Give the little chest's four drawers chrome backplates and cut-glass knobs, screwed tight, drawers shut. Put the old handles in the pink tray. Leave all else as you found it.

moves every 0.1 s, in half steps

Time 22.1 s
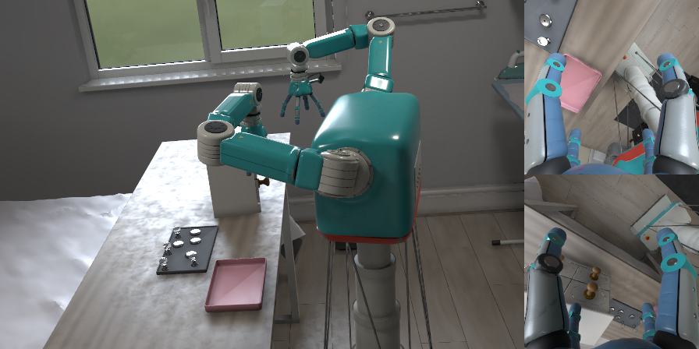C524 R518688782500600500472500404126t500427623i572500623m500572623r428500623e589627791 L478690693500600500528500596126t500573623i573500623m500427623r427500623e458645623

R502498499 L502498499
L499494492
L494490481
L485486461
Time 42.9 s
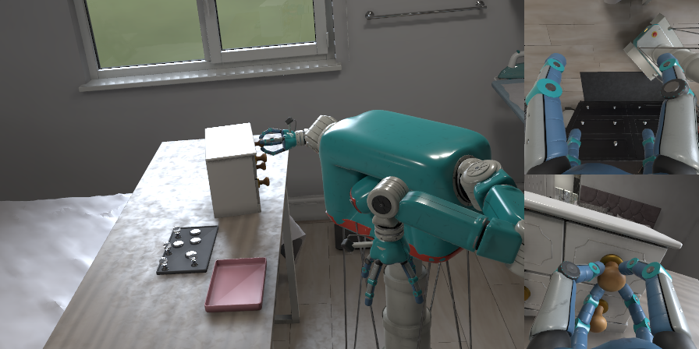C524 R480723816400500492492540591028t500480623i520500623m500521623r479500623e554731753 L550705539500600500434500575126t500573623i573500623m500427623r427500623e617670512

R501500502614500509500
R501498502613500510500
R501498504613500512500r510499496
R499500504615500511500t500507497i490499496m500490496r511499496
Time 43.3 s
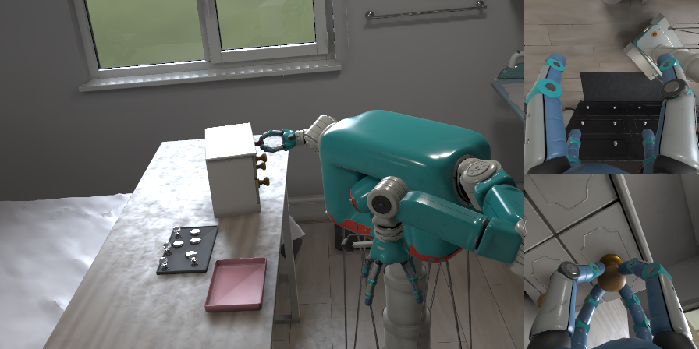C524 R480723816400500492493457590028t500480623i520500622m500521622r479500623e550733752 L550705540500600500434500575126t500573623i573500623m500427623r427500623e617670512

R501498502615500511500t500508497i490499496r511499495
R501498502615500511500i490499496r511499495
R501498502615500511500i490499496r512499495
R501498504589500509500t500504498i495500498m500495498r506500498
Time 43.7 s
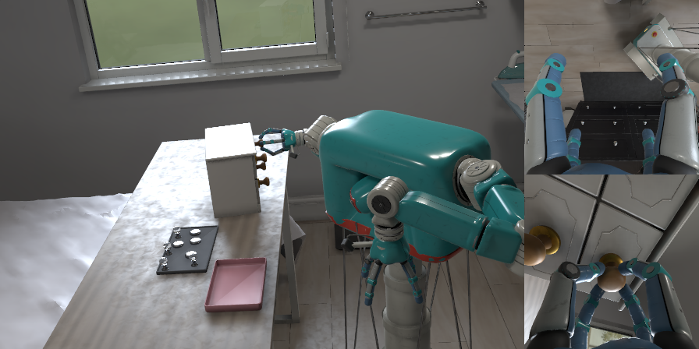C524 R480723816400500492497407536027t500480623i520500622m500521622r479500623e547734752 L550705540500600500434500575126t500573623i573500623m500427623r427500623e617670512

R501498504541500503500t500500499i499500500m500499500r500500501
R503498503483500499500t500498500i501500500m500502500r498500500
R507500502429500494500t500497500i503500500m500503500r497500500
R508500504398500489500t500497500i504500500m500504500r496500499
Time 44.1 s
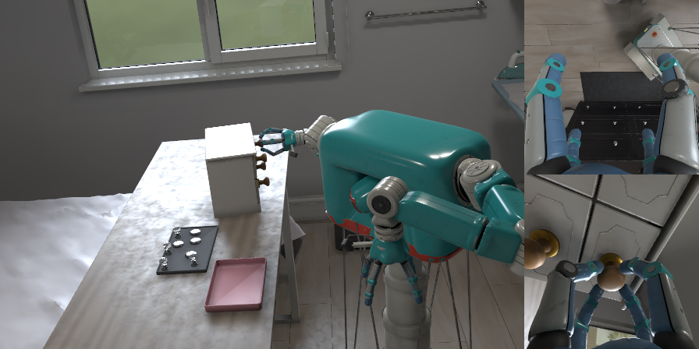C524 R480723816400500492496414551033t500477623i522500623m500523623r477500623e547734752 L550705540500600500434500575126t500573623i573500623m500427623r427500623e617670512

R507500502387500488500t500495500i506500500m500505500r495500500
R505500503386500491500
R503500503386500491500
R503500503387500488500t500498500m500502500
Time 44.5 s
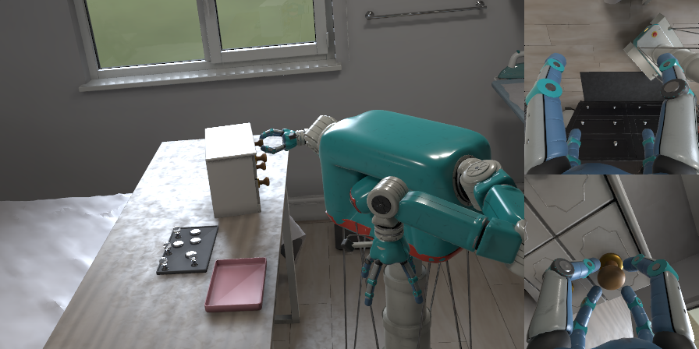C524 R480723816400500492492481598041t500473623i527500623m500527623r473500623e551733752 L550705540500600500434500575126t500573623i573500623m500427623r427500623e617670512

R503500501385498489500r499500500
R503500501386500491500
R503500503386500491500e511502494
R503500503386500491500
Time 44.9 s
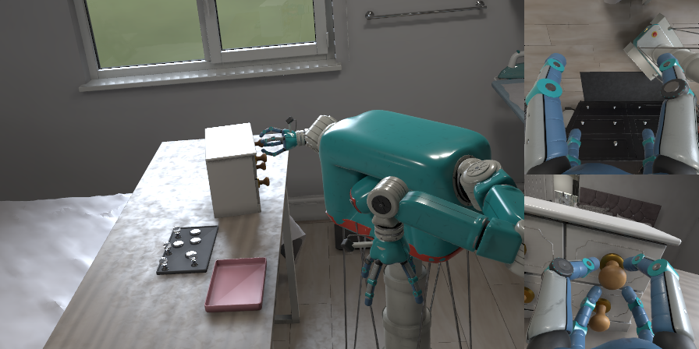C524 R480723816400499492493562578043t500472623i528500623m500528623r472500623e555731753 L550705540500600500434500575126t500573623i573500623m500427623r427500623e617670512

R501500504387500488500
R503500503387500488500
R503500503385498489500
R503500503386500491500t500501500i499500500m500499500r502500500
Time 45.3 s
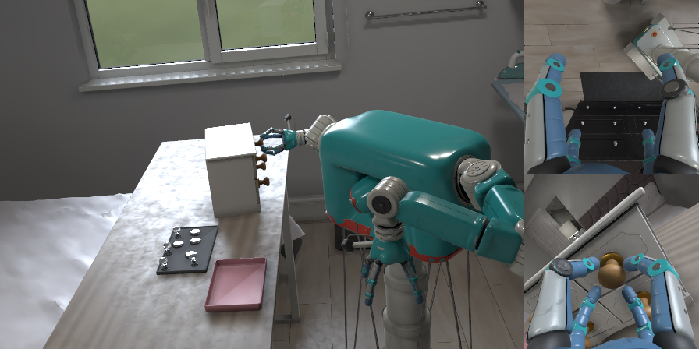C524 R480723816400500492499599515043t500472623i528500623m500528623r472500623e559728754 L550705540500600500434500575126t500573623i573500623m500427623r427500623e617670512

R503498503387500490500t500505499i493500499m500494499r507500498
R503500501413500492500t500505500i496500500m500496500r505500500
R501500502456500495500i496500500r504500500
R499500503489500499500t500503501i497500501m500497501r503500501
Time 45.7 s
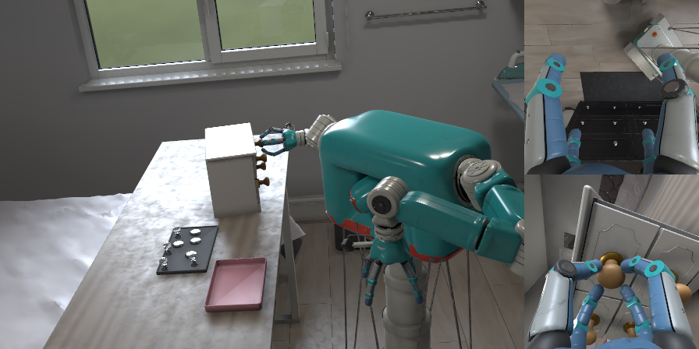C524 R480723816400500492504589455035t500476623i524500623m500524623r477500623e562726755 L550705540500600500434500575126t500573623i573500623m500427623r427500623e617670512

Rt500504501m500497501
Rt500501500i499500500m500500501r501500500
Rt500503498i495500498m500496498r505500498
Rt500506497i490500496m500492496r509500496
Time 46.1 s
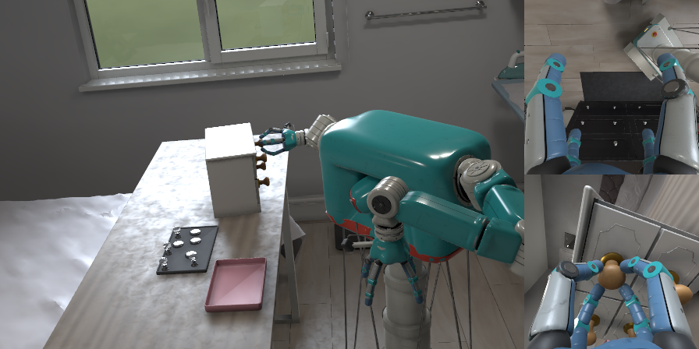C524 R480723816400499492503590456032t500477623i523500623m500522623r478500623e561726755 L550705540500600500434500575126t500573623i573500623m500427623r427500623e617670512

Rt500506497
R503500503508500499500t500506497i490500495r509500496
R503500503547500504500m500493497
R503500503589500509500t500505498i491500496r508500497
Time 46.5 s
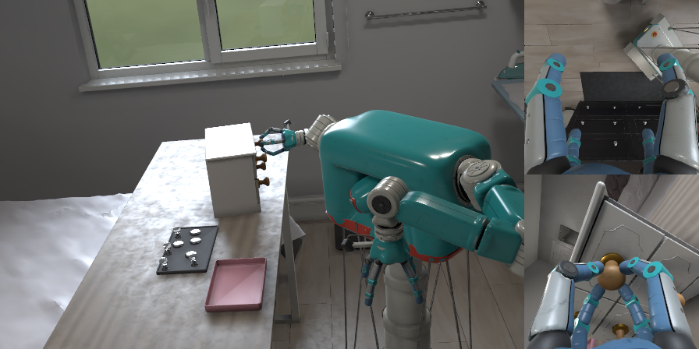C524 R480723816400500492502595470029t500479622i521500622m500521622r480500622e561726755 L550705540500600500434500575126t500573623i573500623m500427623r427500623e617670512

R503500503609500511500
R503498503613500510500t500506498
R501498504615500511500t500507497i489500496m500492497r510500496
R501498504615500511500t500508497i488500495m500490496r512500495
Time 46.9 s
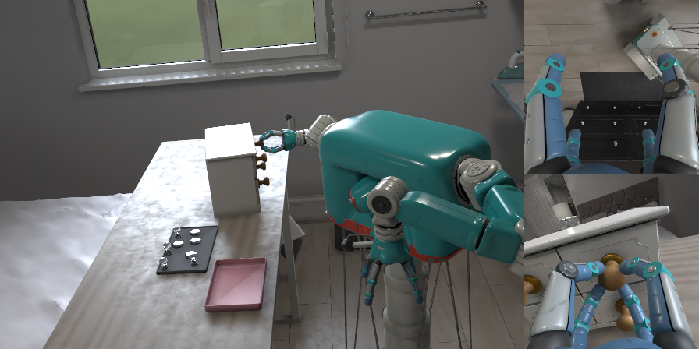C524 R480723816400500491496587550029t500479622i521500622m500521622r480500622e556730754 L550705540500600500434500575126t500573623i573500623m500427623r427500623e617670512

R501498504615500511500i487500495
R501498502613500512500
R501498502613500512500
R501498504615502511500
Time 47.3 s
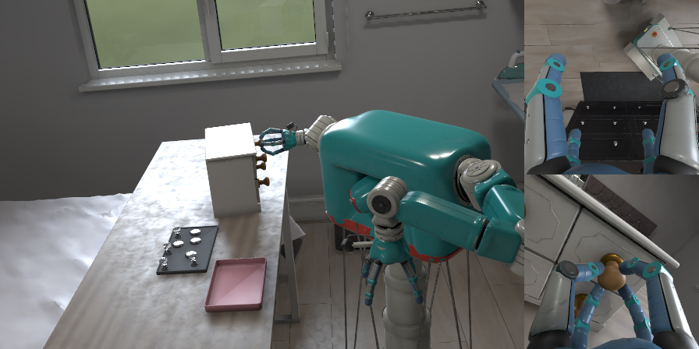C524 R480723816400500491491508599028t500479622i521500622m500520622r480500622e552732753 L550705540500600500434500575126t500573623i573500623m500427623r427500623e617670512

R501498502615500511500
R501498502613500510500
R501498504613500510500
R501498502615500511500
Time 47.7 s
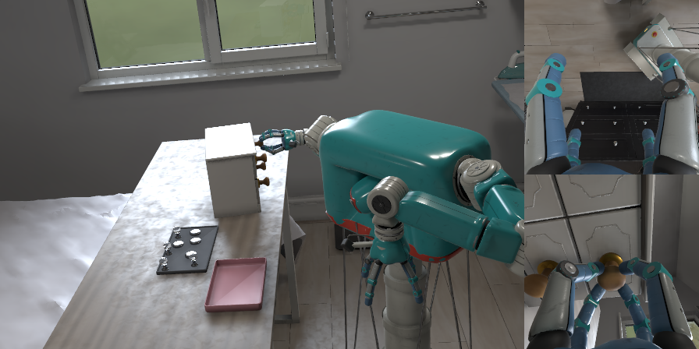C524 R480723816400500492493439579028t500479622i521500622m500520622r480500622e549733752 L550705540500600500434500575126t500573623i573500623m500427623r427500623e617670512

R501498502615500511500
R501498502606500510500t500506497i490500496m500492497r509500496
R501500502565500506500t500502499i497500499m500497499r503500499
R501500502515500501500t500499500i501500500m500501500r499500500
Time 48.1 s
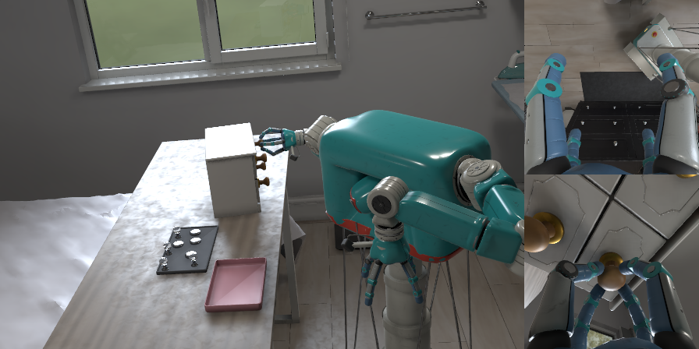C524 R480723816400500492498402519029t500478622i522500622m500521622r479500622e547734752 L550705540500600500434500575126t500573623i573500623m500427623r427500623e617670512

R505500503455500498500t500498500i502500500m500502500r498500500
R507500502409500492500t500497500i503500500m500503500r497500500
R507500502389500490500t500496500i504500500m500504500r496500500
R505500503386500491500t500497500i503500500
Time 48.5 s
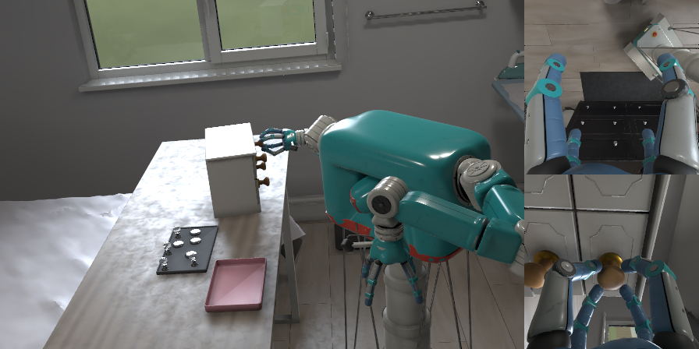C524 R480723816400500492494434575036t500475622i525500623m500524622r476500622e549734752 L550705539500600500434500575126t500573623i573500623m500427623r427500623e617670512

R503500503385500489500r497500500
R503500503385498489500t500499500i502500500m500502500r497500500e507502496
R503500503387498490500t500499501m500502501
R501500504387500490500t500498501m500502501r498500501
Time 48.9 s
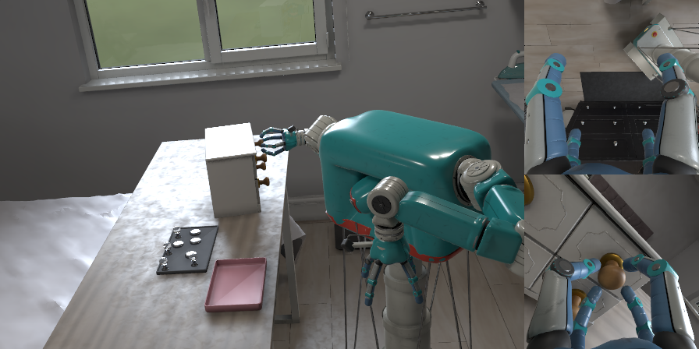C524 R480723816400500491491513599040t500473623i527500623m500527623r473500623e552732753 L550705540500600500434500575126t500573623i573500623m500427623r427500623e617670512

R503500503385500489500
R503500503385500489500i501500500
R503500503387500488500m500501500
R503500503386500491500
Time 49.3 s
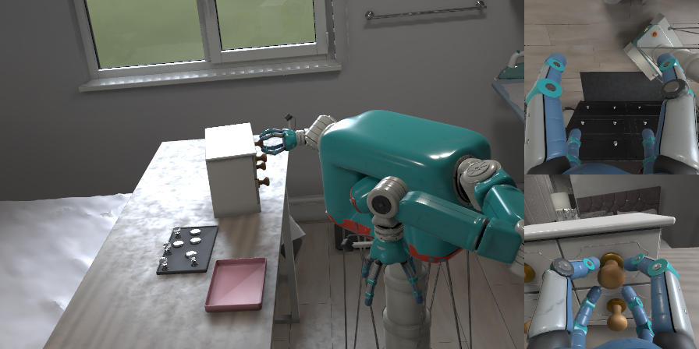C524 R480723816400500492496584555043t500472623i528500623m500528623r472500623e556730754 L550705540500600500434500575126t500573623i573500623m500427623r427500623e617670512

R503500501386500491500
R503500501385500489500t500503500i497500501m500497500r503500500
R503498503387500488500t500504499i496500499m500495499r506500498
R503498503394500490500t500504500i498500500m500497500r504500500
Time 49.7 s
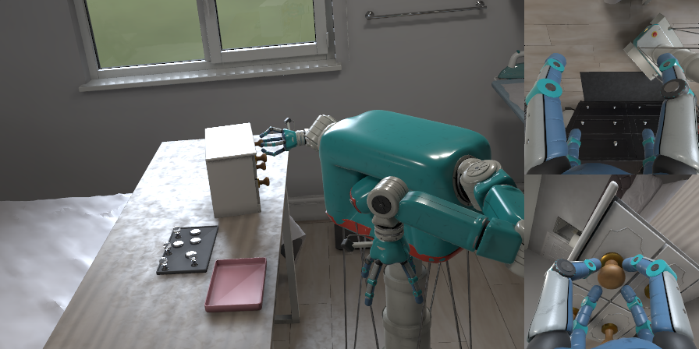C524 R480723816400500492502596474038t500475623i526500623m500525623r475500623e560727754 L550705540500600500434500575126t500573623i573500623m500427623r427500623e617670512

R503500503433500494500t500505500i495500500m500495500r505500500
R501500504t500504500
Rt500504500m500496500r504500500
R501500502t500502499i498500499m500498499r503500499
Rt500505498i494500497m500493497r508500497
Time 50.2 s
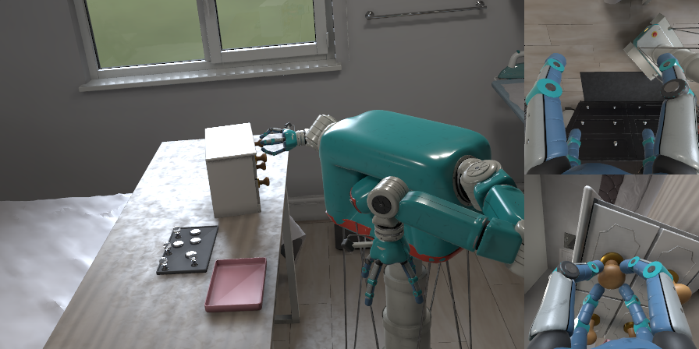C524 R480723816400500492503590456031t500478623i522500623m500522623r478500623e562726755 L550705540500600500434500575126t500573623i573500623m500427623r427500623e617670512

Rt500507496i491500495m500490495r511500495
Rt500508497i491500496m500491496
hold
R503500503526500502500t500506497i493500497m500493497r509500496
R501500504571500506500
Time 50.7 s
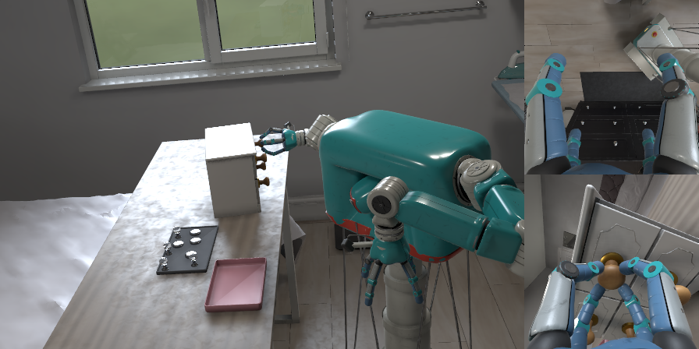C524 R480723816400500492503593463029t500479623i521500622m500521622r479500622e561726755 L550705540500600500434500575126t500573623i573500623m500427623r427500623e617670512

R501498504602500509500
R501498504611500510500
R501498504613500512500t500508497i490500496m500490496r511500495
R501498504615500511500t500509497i489500496m500488496r512500495
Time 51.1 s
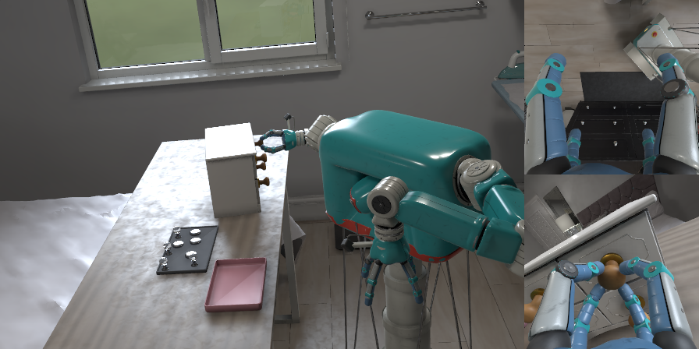C524 R480723816400500492496592540029t500479622i521500622m500521622r479500622e557730754 L550705540500600500434500575126t500573623i573500623m500427623r427500623e617670512

R501498504615500511500i488500495m500488495r513500494
R501498502615500511500
R501498502613500512500m500488495
R501498502613500510500t500509496i489500496
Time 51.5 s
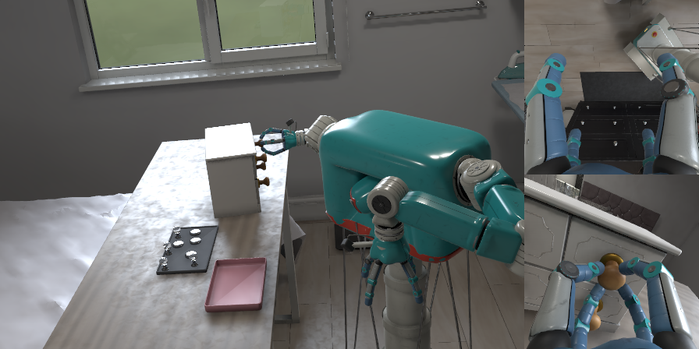C524 R480723816400500492492529595028t500479622i521500622m500521622r479500622e553732753 L550705540500600500434500575126t500573623i573500623m500427623r427500623e617670512

R501498502614500509500
R501498502615500511500
R499498503615500511500
R499498503613500512500
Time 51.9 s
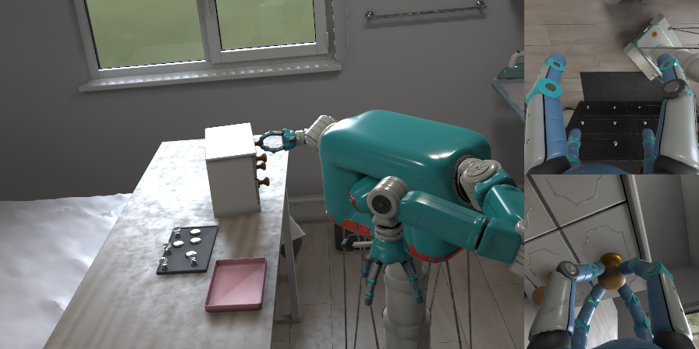C524 R480723816400500492493447585028t500479622i521500622m500521622r479500622e549734752 L550705540500600500434500575126t500573623i573500623m500427623r427500623e617670512

R499498503613500512500
R499498503615500511500
R499498503588500507500t500505498i494500498m500494498r507500498
R499498503541500503500t500499500i499500500m500499500r500500501
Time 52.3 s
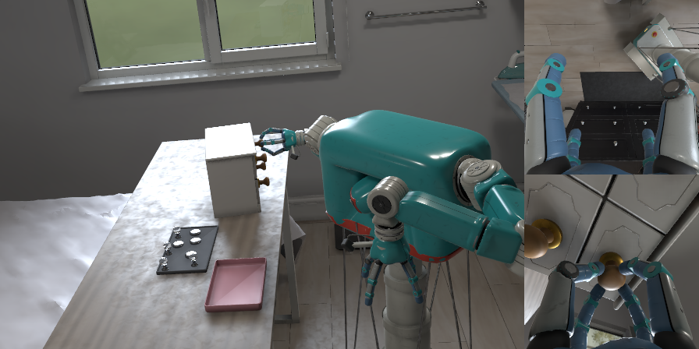C524 R480723816400500492498403523029t500479622i521500622m500521622r479500622e547734752 L550705540500600500434500575126t500573623i573500623m500427623r427500623e617670512

R501498502485500499500t500498500i501500500m500501500r498500500
R503500503429500494500t500497500i503500500m500503500r497500500
R505500503396500490500t500497500i504500500m500504500r496500499
R505500503387500490500m500504500
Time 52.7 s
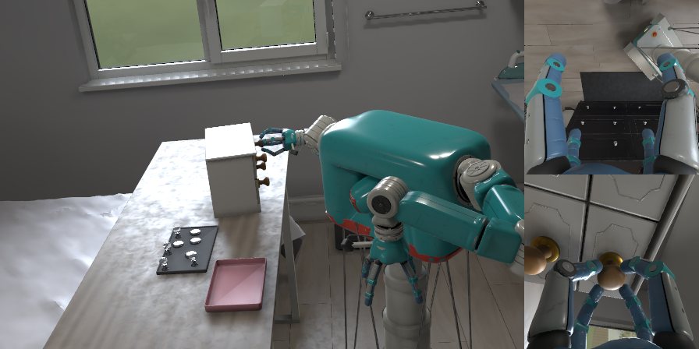C524 R480723816400500492495420559034t500476623i524500622m500523622r476500622e548734752 L550705540500600500434500575126t500573623i573500623m500427623r427500623e617670512

R505500503386500491500t500498500r497500500
R503502503385500489500t500498500i502500500m500503500
R503500503385500489500i502500501m500502501r498500501e509502495
R503500503385500489500m500502501r498500501
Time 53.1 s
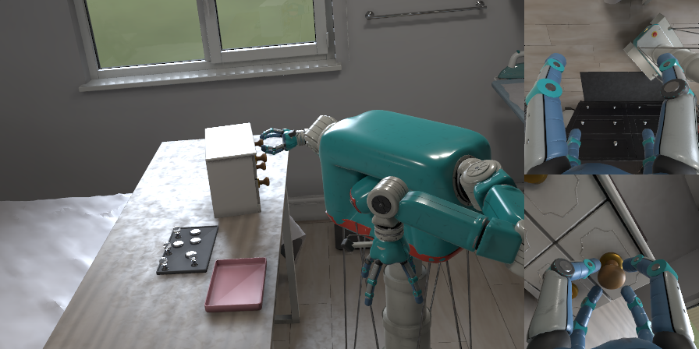C524 R481723816400500492492492599040t500473623i526500623m500527622r474500622e552733752 L550705540500600500434500575126t500573623i573500623m500427623r427500623e617670512

R503500503386500491500t500499501
R503500503386500491500t500499500i501500500
R503500503386498491500
R503500501385498489500
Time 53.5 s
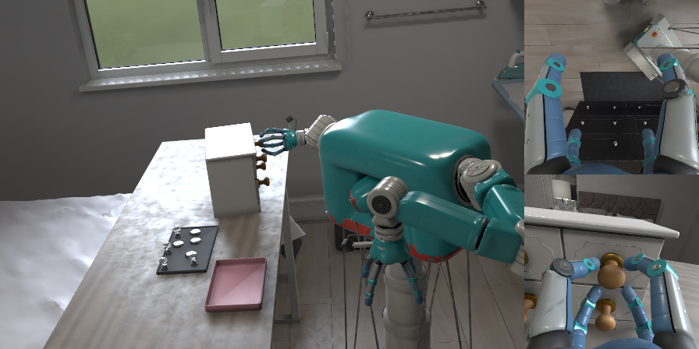C524 R481723816400499492494570571042t500472623i528500623m500528623r472500623e555730753 L550705540500600500434500575126t500573623i573500623m500427623r427500623e617670512

R503500501387500488500
R503500503387500488500
R503500503387500490500t500501500i498500499m500498499r502500499
R501500504386500491500t500504499i493500498m500492498r508500498
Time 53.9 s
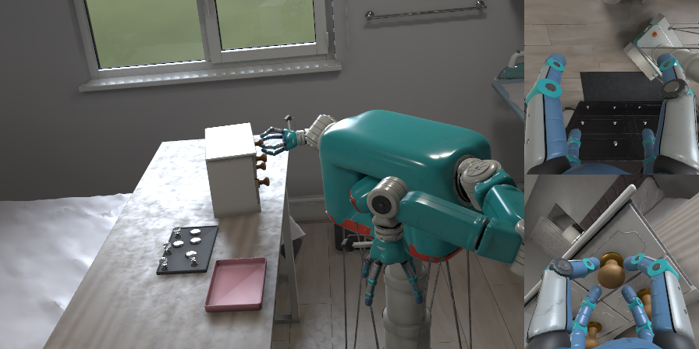C524 R481723816400500492500600494042t500472623i528500623m500528623r472500623e559727754 L550705540500600500434500575126t500573623i573500623m500427623r427500623e617670512

R501500502411500491500t500504500i495500500m500495500r505500500
R501498502458500495500t500504501
Rt500503501i498500501m500497501r503500501
Rt500504500i497500500
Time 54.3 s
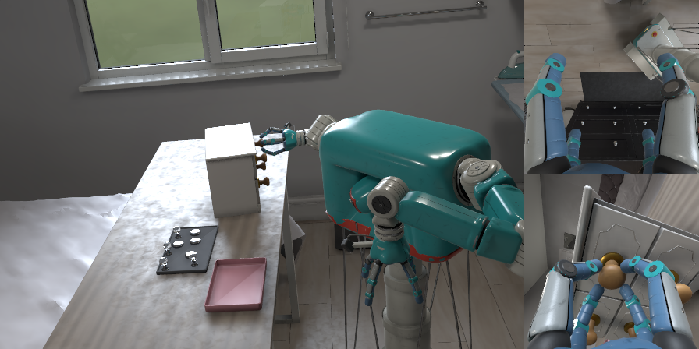C524 R480723816400500492504589455032t500477623i523500623m500522623r478500623e562726755 L550705540500600500434500575126t500573623i573500623m500427623r427500623e617670512

Rt500502499i496500499m500496499r504500499
Rt500505497i491500496m500491496r509500496
Rt500509496i486500494m500485493r514500493
R503500503527500504500
R503500503571500506500m500487494
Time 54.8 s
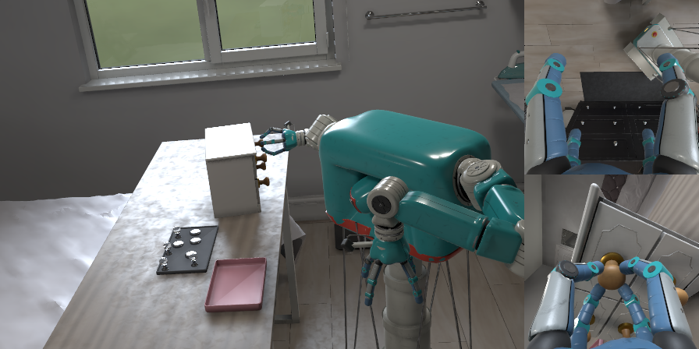C524 R480723816400500492502595469029t500478622i522500622m500520622r480500622e561726755 L550705540500600500434500575126t500573623i573500623m500427623r427500623e617670512

R501500504602500509500r512500495
R501500504613500510500
R501498504613500512500
R501498502615500511500
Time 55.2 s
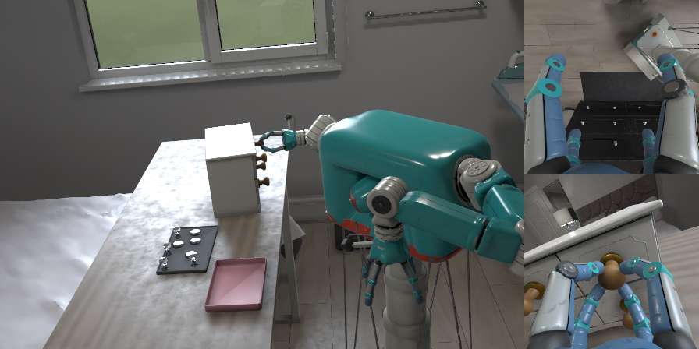C524 R480723816400500492496587550029t500479622i522500622m500520622r480500622e557729754 L550705540500600500434500575126t500573623i573500623m500427623r427500623e617670512

R501498502615500511500
R501498502614500509500
R501498504613500510500
R501498504613500512500
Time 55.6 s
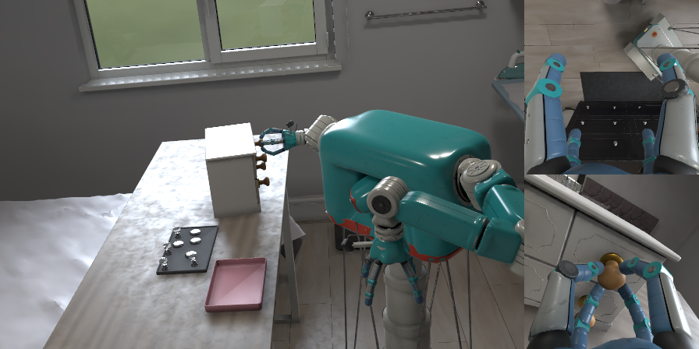C524 R480723816400500492492519598029t500479622i521500622m500520622r480500622e553732753 L550705540500600500434500575126t500573623i573500623m500427623r427500623e617670512

R501498502613500512500
R501498502614500509500
R501498502614500509500
R501498502615500511500
